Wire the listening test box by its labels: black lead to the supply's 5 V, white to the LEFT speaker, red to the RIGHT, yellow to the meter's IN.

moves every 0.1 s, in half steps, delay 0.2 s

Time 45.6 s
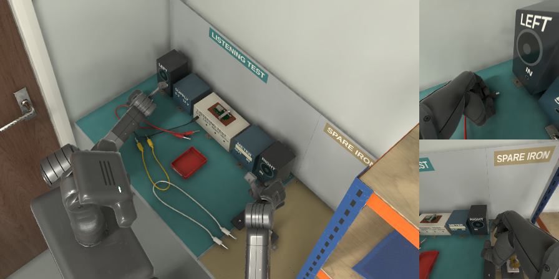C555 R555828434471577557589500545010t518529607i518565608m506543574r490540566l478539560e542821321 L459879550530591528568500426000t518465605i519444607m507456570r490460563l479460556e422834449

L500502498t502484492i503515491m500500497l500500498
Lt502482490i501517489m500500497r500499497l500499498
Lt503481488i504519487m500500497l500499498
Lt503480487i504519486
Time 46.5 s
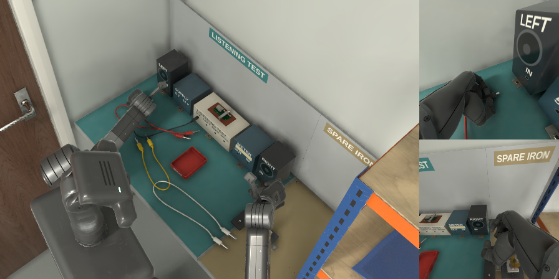C555 R555828434471577557589500545010t518529607i518565608m506543574r490540566l478539560e542821321 L459879550530591528568501426000t518464605i519444607m507455563r490459557l478458551e422834449

L526458488484500486500t503482489i504518488r500499499
L539468481476502482500t502486492i503515491m500499499r500499499
L552478475471502480500t502490495i502511494m500499498l500499499
L556482474469502477500t501492496i502509495m500500499r500499499
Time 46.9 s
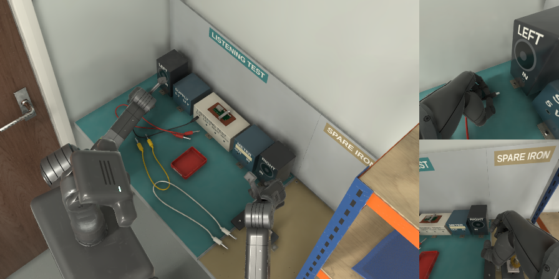C555 R555828434471577557589500545010t518529607i518565608m506543574r490540566l478539560e542821321 L461874549534591523568493427000t518464605i519444607m507455563r490458556l478458551e423833450

L552490475473502480500
L544490478476502482500l500501501
L533492482480502485500
L524492485486502488500
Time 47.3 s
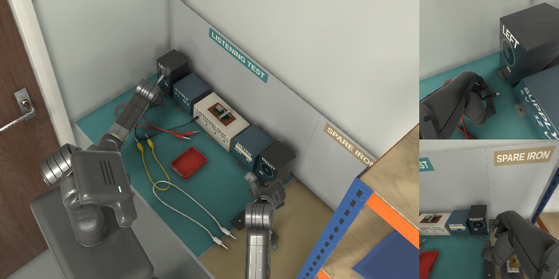C555 R556828434471577557589500545010t518529607i518565608m506543574r490540566l478539560e542821321 L472871544547588505564470429000t518465606i519444608m507455562r490457555l478457550e429831453

L515494492491502493500
hold
L500496498
hold
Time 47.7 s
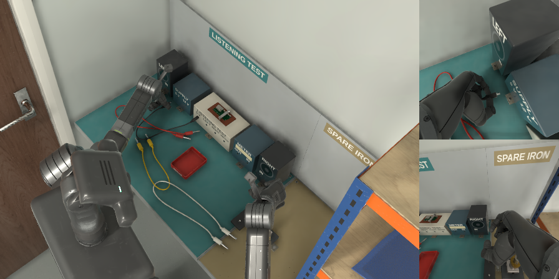C555 R556828434471577557589500545010t518529607i518565608m506543574r490540566l478539560e542821321 L478870541554584495560458432000t518465606i520444608m507455562r490457555l478458551e433830454

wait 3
L498496498
hold
hold
L500496500500498502500
L503496505
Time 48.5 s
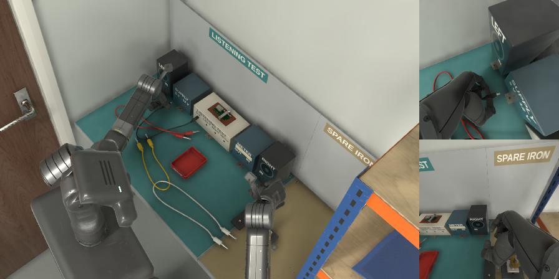C555 R556828434471577557589500545010t518529607i518565608m506543574r490540566l478539560e542821321 L478870541554584494560457433000t518465606i520444608m507455562r490457555l478458551e433830455

L507496507500496502500
L509496507
L509494505498496502500
L507494505
